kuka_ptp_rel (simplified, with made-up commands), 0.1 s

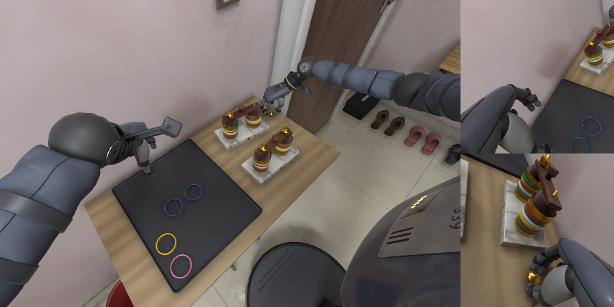R joints 40 43 -44 65 85 -55 -52, 600 -318 17, 0 0 -100, 64 77 0, 19, tips 15 28 125, 24 62 126, 6 62 126, -10 40 66, -21 39 60. L joints 91 59 -93 114 70 -57 36, 540 199 253, 0 0 -100, -90 43 0, 64, tips 15 -7 124, 24 -86 126, 6 -86 126, -10 -40 66, -21 -38 59. Torso joints 752. Base. Camera 209 222 645, 45 -35 -82, -65 -76 -3

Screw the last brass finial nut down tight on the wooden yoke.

R: PTP_REL {A1 -0.01, A2 0.02, A3 -0.01, A4 0.05, A5 -0.02, A6 0.01, A7 0.05}
R: GRIP(2.9)
R: SET_thumb({thumb_x 0.0, thumb_y 4.8, thumb_z -1.8})
R: SET_index({index_x -0.9, index_y -2.3, index_z -0.9})
R: SET_middle({middle_x 0.0, middle_y -2.3, middle_z -0.8})
R: SET_ring({ring_x 0.0, ring_y 0.0, ring_z -2.0})
R: SET_little({little_x 1.0, little_y 0.0, little_z -2.0})
L: GRIP(64.2)
